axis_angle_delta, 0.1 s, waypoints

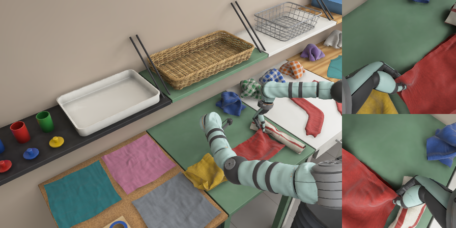R 544 -130 30, -66 23 -72, 74 3 -67, 0, tips 11 36 104, 17 41 105, 3 42 105. L 543 115 29, -66 -22 -72, -74 4 67, 0, tips 14 -34 105, 21 -40 105, 3 -39 105. Base. Camera -69 796 1028, 64 -42 -65, -58 -81 -4

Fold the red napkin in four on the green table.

right position: 0.0 0.1 0.0; rotation: 0.01 -0.98 0.21 0.6; gripper: 2.3; thumb: 0.2 -1.5 0.1; index: 0.0 1.7 0.0; middle: 0.0 1.5 0.0
left rotation: -0.70 -0.71 0.06 0.7; gripper: 2.2; thumb: -0.1 1.3 -0.1; index: -0.4 -1.8 0.0; middle: 0.1 -1.9 0.0
base: 0.0 0.0 0.0
